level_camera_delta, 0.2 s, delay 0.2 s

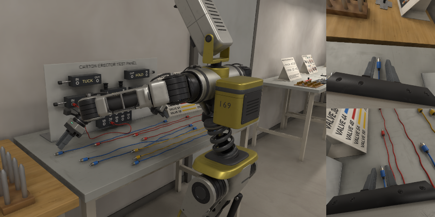R 22 482 1572, 49 71 51, 72 0 -70, 24. L -442 481 1093, -58 71 -41, -57 0 82, 27. Base. Camera 526, 1 27 96, 100 -2 0

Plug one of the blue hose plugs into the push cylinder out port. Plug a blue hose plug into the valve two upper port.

R500529500500501500500 L500528500500503500500 B500500500
